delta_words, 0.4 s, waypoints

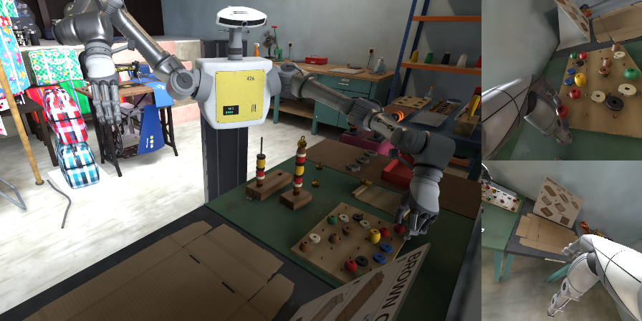R -338 226 741, 0 100 0, 34 0 -94, 104, tips 9 -10 133, 25 112 135, 7 113 135, -11 113 131. L 426 490 587, -22 97 6, 23 0 97, 22, tips 15 -24 122, 17 -78 124, 7 -47 80, -11 -43 71. Base. Camera 1305, 1 44 90, 100 -1 0

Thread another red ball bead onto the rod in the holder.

R right 0 tipaway 0 L right 0 close 10t501492500i501508500m500500500r500500500 B500500500
